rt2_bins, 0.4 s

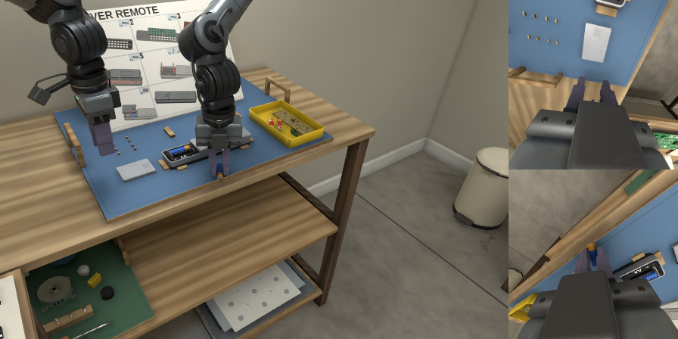R 179 29 30, 0 0 -100, 47 88 0, 17. L 277 241 109, 0 1 -100, -100 0 0, 31. Base. Camera -412 356 530, 65 -47 -60, -56 -83 4

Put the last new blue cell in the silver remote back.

0 128 128 135 128 128 128 230 128 128 128 128 128 128 170 128 128 128
